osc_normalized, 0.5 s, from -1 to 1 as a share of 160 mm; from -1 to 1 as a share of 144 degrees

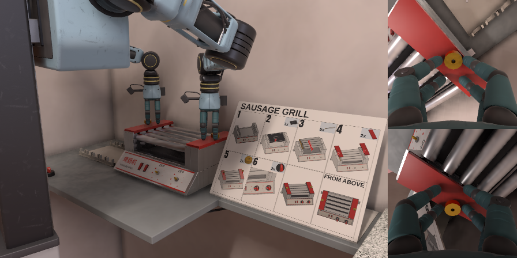R 468 81 162, 1 0 -100, 65 76 1, 33, tips 19 -25 131, 19 24 131, -19 24 131, -19 -24 131. L 419 370 163, 0 0 -100, 46 89 0, 29, tips 19 23 131, 19 -23 131, -19 -19 129, -19 19 129. Base. Camera -187 -763 445, 56 79 -24, 82 -58 -1

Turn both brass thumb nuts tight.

[-0.013, -0.058, 0.001, 0.001, -0.001, 0.199, 0.62, 0.000, 0.038, 0.000, 0.000, -0.041, 0.000, 0.000, -0.030, 0.000, 0.000, 0.032, 0.000, 0.003, 0.054, 0.001, 0.003, 0.000, 0.183, 0.89, 0.000, -0.176, -0.082, 0.000, 0.250, -0.137, 0.000, 0.242, -0.128, 0.000, -0.242, -0.134, 0.000, 0.000, 0.000]
